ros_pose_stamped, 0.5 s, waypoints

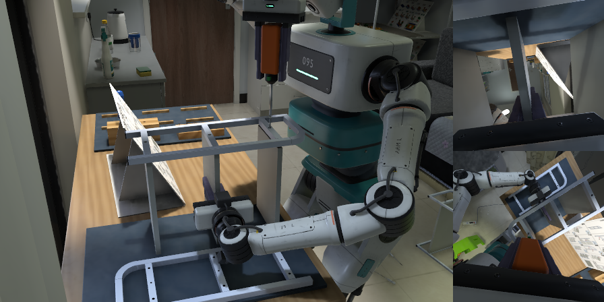R 308 86 415, 0 3 -100, 64 -77 -2, 42. L 446 43 140, -18 -98 0, 98 -18 -2, 12. Base. Camera 795 916 675, -37 -82 -43, -91 41 0
right_pose: {position: {x: 0.3079, y: 0.0858, z: 0.4147}, orientation: {x: -0.940, y: -0.341, z: -0.006, w: 0.011}}
right_gripper: {position: 0.0419}
left_pose: {position: {x: 0.4462, y: 0.0427, z: 0.1398}, orientation: {x: 0.539, y: 0.457, z: -0.546, w: 0.449}}
left_gripper: {position: 0.0119}
base: {forward: 0.0000, left: 0.0000, turn_left: 0.000}

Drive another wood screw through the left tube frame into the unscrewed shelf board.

right_pose: {position: {x: 0.3077, y: 0.0853, z: 0.4042}, orientation: {x: -0.940, y: -0.340, z: -0.006, w: 0.011}}
right_gripper: {position: 0.0319}
left_pose: {position: {x: 0.4461, y: 0.0425, z: 0.1408}, orientation: {x: 0.542, y: 0.455, z: -0.543, w: 0.452}}
left_gripper: {position: 0.0004}
base: {forward: 0.0000, left: -0.0001, turn_left: 0.000}
